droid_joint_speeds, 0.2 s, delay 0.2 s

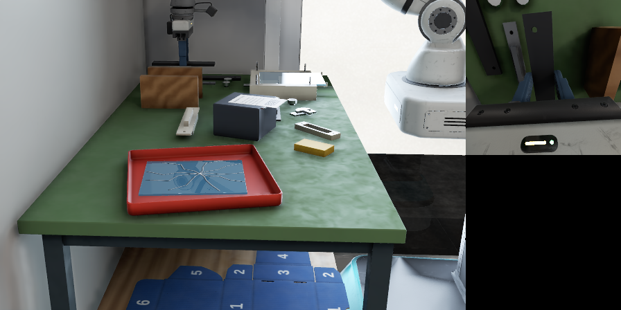R joints 13 56 58 0 66 -16, 749 -155 84, 0 0 -100, -5 100 0, 36. Torso joints 484. Base. Camera 435 1506 402, 9 -93 -34, -99 -10 0

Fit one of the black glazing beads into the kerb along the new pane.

[0.18, -0.56, 1.02, 0.00, -0.45, -0.18, 0.72, 0.000, 0.000, 0.000, 0.00]
